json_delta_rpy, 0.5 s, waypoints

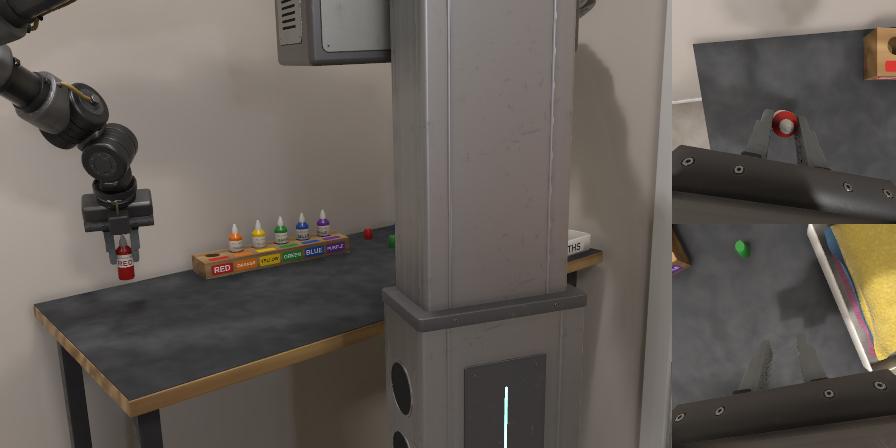R 454 -221 128, 21 1 -98, 7 -100 0, 30. L 421 408 99, 41 -1 -91, -1 -100 1, 27. Base. Camera -845 392 425, 93 -27 -23, -29 -96 -4

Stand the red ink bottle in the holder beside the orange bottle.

{"right": {"position": {"x": 0.2, "y": -0.2, "z": -0.2}}, "left": {"position": {"x": 138.2, "y": -148.1, "z": 10.4}, "rotation": {"roll": 0.2, "pitch": 0.3, "yaw": 4.4}, "grip": 0.21}, "base": {"forward": -0.1, "left": 0.0, "turn_left": 0.0}}
